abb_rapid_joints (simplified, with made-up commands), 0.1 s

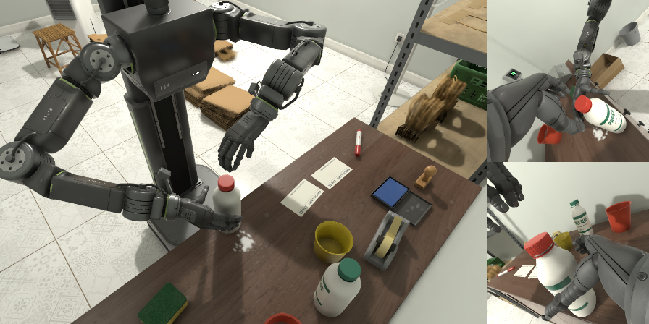R joints 31 64 -48 109 -68 18 -155, 510 -154 920, -1 93 -38, 100 1 0, 81, tips 12 -24 95, 18 104 94, 3 100 99, -11 100 96, -23 93 82. L joints 92 19 -83 87 109 -53 -32, 505 -104 1042, 9 -19 -98, 7 98 -19, 61, tips 13 -2 104, 18 -75 105, 4 -76 105, -11 -76 103, -22 -74 92. Torso joints 682. Camera 862 -411 1536, -50 46 -73, 67 74 1
T_ROB_R: MoveAbsJ [30.9,63.5,-48.1,108.8,-68.1,18.5,-154.9], v10, fine, tool0;
T_ROB_R: g_MoveTo 80.6;
T_ROB_R: Set_thumb [12.1,-24.0,95.4];
T_ROB_R: Set_index [17.6,104.5,94.3];
T_ROB_R: Set_middle [3.1,100.2,98.6];
T_ROB_R: Set_ring [-10.8,100.5,96.2];
T_ROB_R: Set_little [-22.7,93.5,81.7];
T_ROB_L: MoveAbsJ [92.2,18.8,-82.7,86.7,109.4,-52.9,-32.3], v10, fine, tool0;
T_ROB_L: g_MoveTo 60.7;
T_ROB_L: Set_thumb [12.7,-2.4,104.4];
T_ROB_L: Set_index [17.9,-75.4,105.2];
T_ROB_L: Set_middle [3.7,-76.2,105.3];
T_ROB_L: Set_ring [-10.6,-76.2,102.6];
T_ROB_L: Set_little [-22.5,-73.9,92.0];
Set_torso [681.8];

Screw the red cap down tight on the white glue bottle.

T_ROB_R: MoveAbsJ [25.6,67.2,-38.5,107.2,-57.3,24.9,-163.6], v400, fine, tool0;
T_ROB_R: Set_thumb [12.0,-22.4,96.5];
T_ROB_R: Set_index [17.6,100.5,97.2];
T_ROB_R: Set_middle [3.1,100.2,99.0];
T_ROB_R: Set_ring [-10.8,101.1,95.8];
T_ROB_R: Set_little [-23.3,95.8,79.3];
T_ROB_L: MoveAbsJ [89.8,31.1,-80.1,100.3,105.2,-43.5,-28.2], v600, fine, tool0;
T_ROB_L: g_MoveTo 60.6;
T_ROB_L: Set_thumb [12.8,-2.6,104.5];
T_ROB_L: Set_index [18.5,-75.7,105.5];
T_ROB_L: Set_middle [3.7,-76.4,105.5];
T_ROB_L: Set_ring [-10.6,-76.4,102.6];
T_ROB_L: Set_little [-23.4,-77.3,90.6];
